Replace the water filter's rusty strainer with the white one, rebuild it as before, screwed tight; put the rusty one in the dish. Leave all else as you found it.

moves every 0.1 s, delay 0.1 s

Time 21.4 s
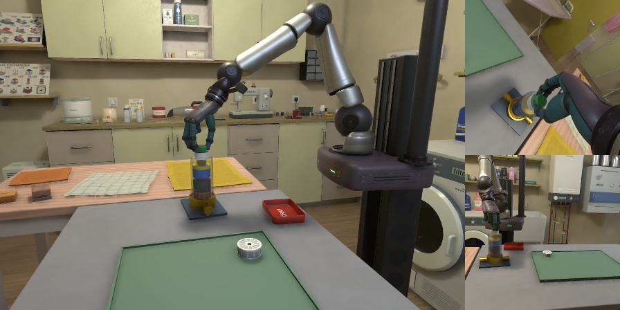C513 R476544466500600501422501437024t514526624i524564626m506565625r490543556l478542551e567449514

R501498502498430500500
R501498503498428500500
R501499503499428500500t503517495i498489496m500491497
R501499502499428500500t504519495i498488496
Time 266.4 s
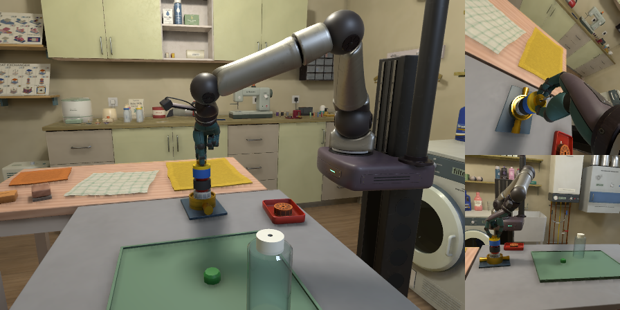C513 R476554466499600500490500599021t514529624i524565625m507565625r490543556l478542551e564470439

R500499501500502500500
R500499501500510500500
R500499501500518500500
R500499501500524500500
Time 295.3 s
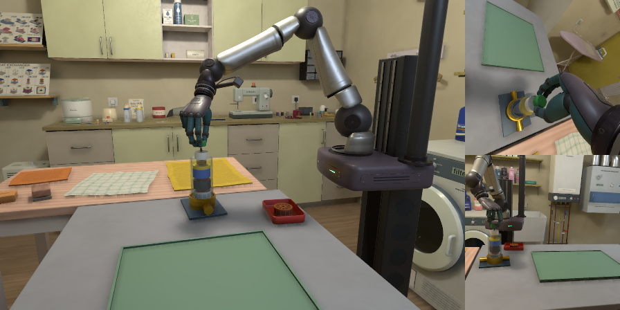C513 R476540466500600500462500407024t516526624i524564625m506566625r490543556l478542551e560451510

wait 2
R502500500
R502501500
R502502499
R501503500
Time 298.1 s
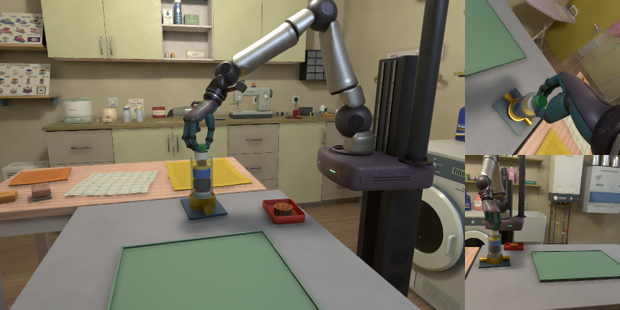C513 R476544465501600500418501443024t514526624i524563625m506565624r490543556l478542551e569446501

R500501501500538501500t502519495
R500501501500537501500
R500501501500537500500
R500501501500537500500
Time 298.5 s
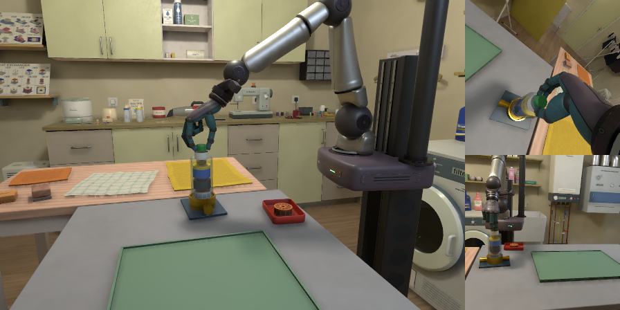C513 R476544465501600500401501483024t514526624i524563625m506565625r490543556l478542551e575444489

R500501501500539500500
R500501501501546501500
R500501502501554501500
R500501502501561501500
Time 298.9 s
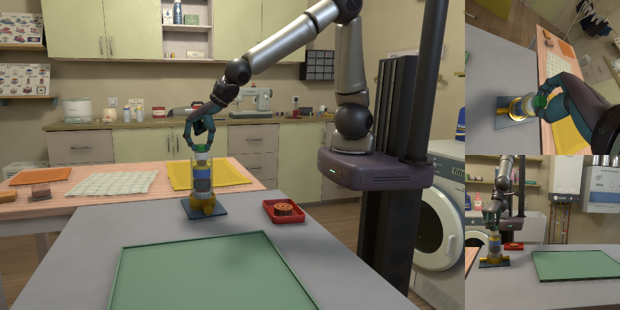C513 R475544465501600499404502528024t514526624i524563625m506565625r490543556l478542551e577446476

R500500502501566501500
R501500502502569501500t503520494
R501500502502570501500
R501500502501570500500
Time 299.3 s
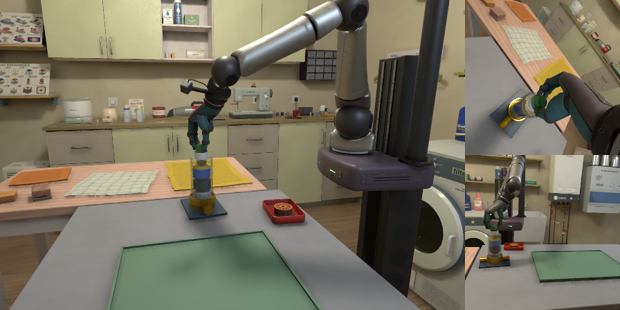C513 R475544466500600500447500585024t515526624i524563625m506565625r490543556l478542551e573454457

R501500502500570500500
R502500502500570500500
R502500501500570500500
R502500501500563499500
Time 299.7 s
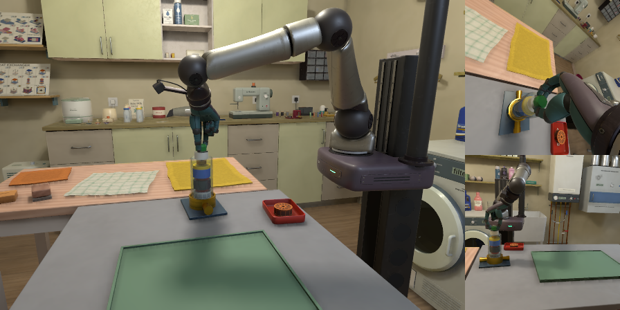C513 R475544466499600500523500597024t515526624i524563625m506565625r490543556l478542551e560467445

R502500501500553499500
R502500501500536499500
hold
hold
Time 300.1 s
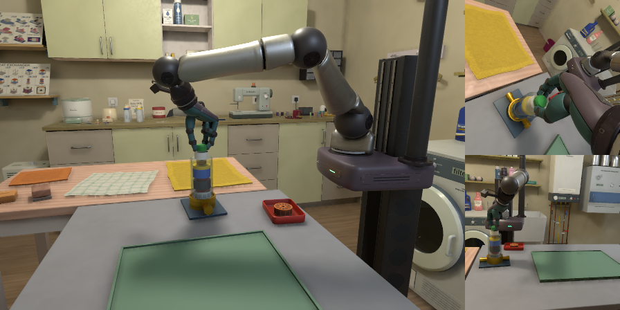C513 R476544466500600501570499571023t515526624i524564625m506566625r490543556l478542551e546478446

Rt502517496
Rt502518495
hold
Rt501512497i499496499m500494498
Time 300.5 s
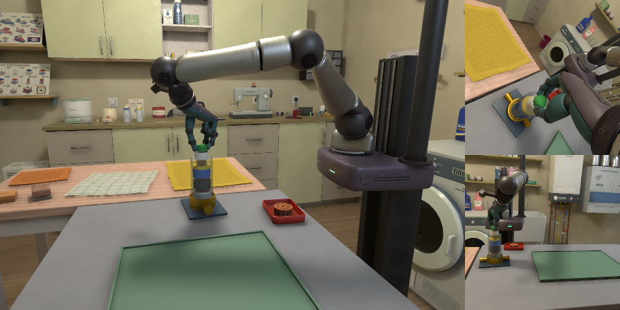C513 R476544466500600501573499568024t516526624i524564625m506566625r490543556l478542551e544479447

R501500501500498500500t500502500i500499500m500499500
R501500501500493500500t500498500i500502500m500502500
R501500501500482500500t500496500i500504500m500504500
R501500501499467500500t500495500i500507500m500506500r500499501l500499501
R501499501499451500500t499495500i500507500m500506500r500499502
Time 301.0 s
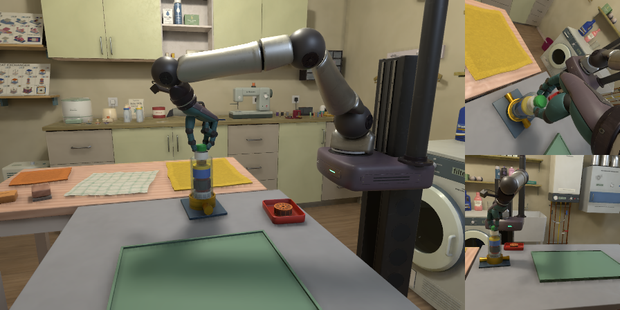C513 R476544466500600501568499573028t516524624i524566625m507568625r490543556l478542551e546478446

R501498501500439501500t499498500r500498506l500499504
R501499501500431501500m500501500r500499504l501499504
R501499501501428500500r500497505l501499506
R501499501501427500500r500498503
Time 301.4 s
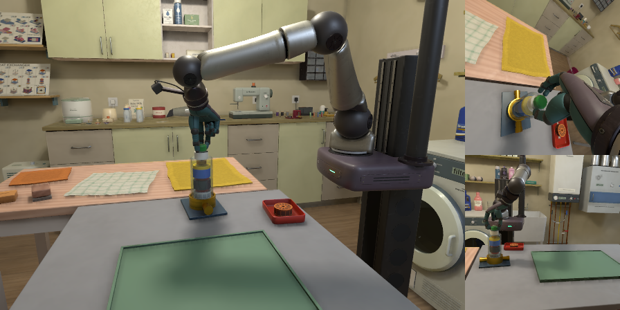C513 R476544466500600500514500599038t515520624i524573625m507573625r490541560l478540554e560467445

R501499500501427500500r500499503l500500503
R502499499500427500500r500500502l500500502
R502499499500430501500
R502499499499436501500r500501502
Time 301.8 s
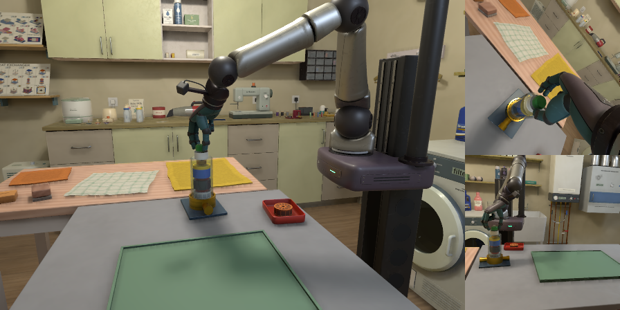C513 R475544467501600500438501578038t515520624i524573625m507573625r490539564l478539558e574453457

R502499500499442501500
R501498501499448501500
R500497501500454502500
R500497502500459502500
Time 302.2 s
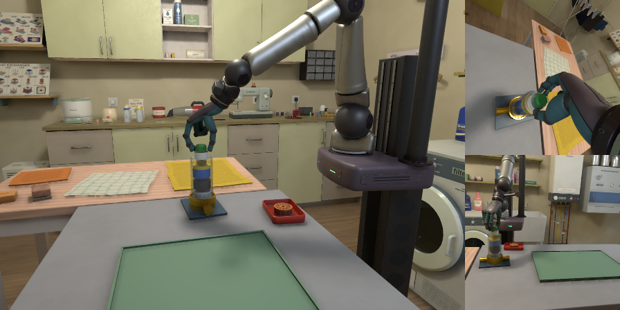C513 R476544466502600500402502521038t515520624i524573625m507573625r490540566l478539559e577446475

R500497502499462501500
R500497502499462501500
R500497502499461501500
R500497501499460501500
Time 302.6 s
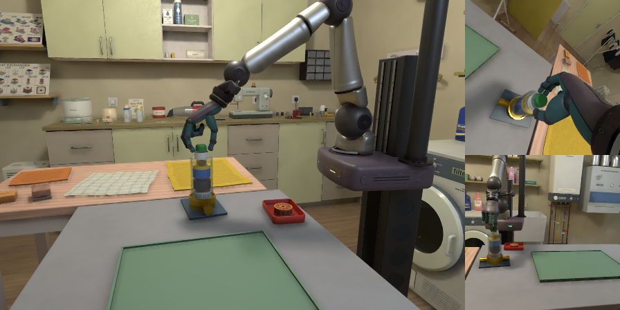C513 R476544466501600501403502476038t515520624i524573625m507573625r490540566l478539559e574444490

R500497501498457500500
R500497500498448500500
R500497501498439500500
R500498501498432501500
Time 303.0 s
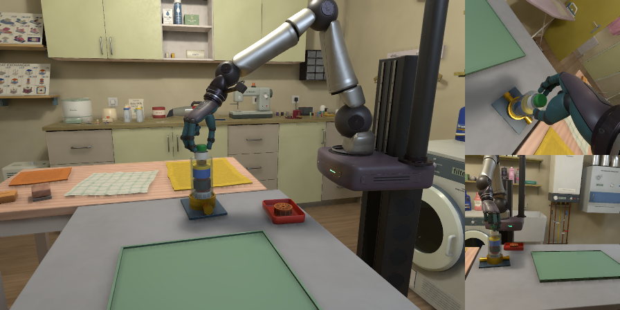C513 R476544466501600502425502433038t515520624i524573625m507573625r490540566l478539559e568447502

R500498501498428500500
R501499502498427500500e443539521
R501499502499427499500
R501500502500428499500
